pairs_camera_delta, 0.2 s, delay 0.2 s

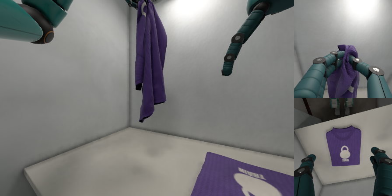R 223 -63 156, 0 100 1, -76 0 64, 126, tips 0 -75 146, 12 74 147, -12 74 147. L -28 -450 463, 57 1 82, 82 -1 -57, 3, tips 0 18 144, 12 -2 145, -12 -3 146. Base. Head 40 0. Camera 307, 0 -100 0

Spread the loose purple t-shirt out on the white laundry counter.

R: position x=+5 y=+0 z=-8 rotation rx=+0.0 ry=+0.5 rz=+0.0 | L: position x=+10 y=-1 z=-4 rotation rx=+0.0 ry=+0.5 rz=-0.5 grip=-3 thumb thumb_x=+0 thumb_y=-30 thumb_z=-16 index index_x=+0 index_y=+22 index_z=-13 middle middle_x=+0 middle_y=+23 middle_z=-14 | base forward=+2 left=+3 turn_left=+0.6
